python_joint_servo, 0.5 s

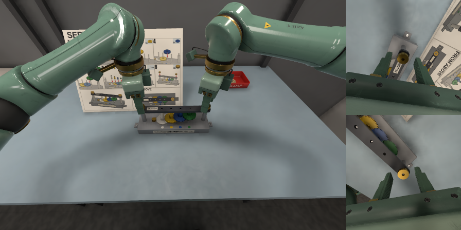R joints 113 40 -88 108 -121 116 156, 508 -167 114, 0 0 -100, 80 -60 0, 50. L joints 98 16 -68 91 138 -142 -139, 535 51 115, -1 0 -100, 100 6 -1, 50. Torso joints 185. Base. Head -8 49. Camera 216 -11 414, 65 -9 -75, -14 -99 0
right.servo_j([1.980, 0.706, -1.539, 1.883, -2.114, 2.023, 2.725])
right.gripper.move(0.050)
left.servo_j([1.705, 0.279, -1.181, 1.590, 2.406, -2.484, -2.423])
left.gripper.move(0.050)
torso.move(0.185)
base.move(0.000, 0.000, 0.000)
head.move(-0.139, 0.854)

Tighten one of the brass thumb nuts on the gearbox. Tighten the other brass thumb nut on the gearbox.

right.servo_j([2.149, 0.857, -1.520, 1.961, -2.038, 2.173, 2.591])
right.gripper.move(0.110)
left.servo_j([1.932, 0.458, -1.268, 1.694, 2.633, -2.437, -2.449])
left.gripper.move(0.110)
